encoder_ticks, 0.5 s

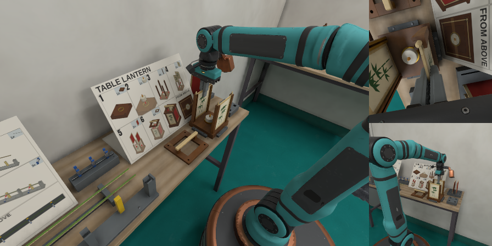R joints 2 -11 114 0 77 79, 538 -20 932, 0 0 -100, 99 14 0, 3. Base. Camera 82 524 1372, 54 -53 -66, -66 -75 6
2076,1921,3341,2048,2926,2952,3,0,0,2048

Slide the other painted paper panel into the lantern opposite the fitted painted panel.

2074,1922,3346,2043,2922,2955,15,0,0,2048
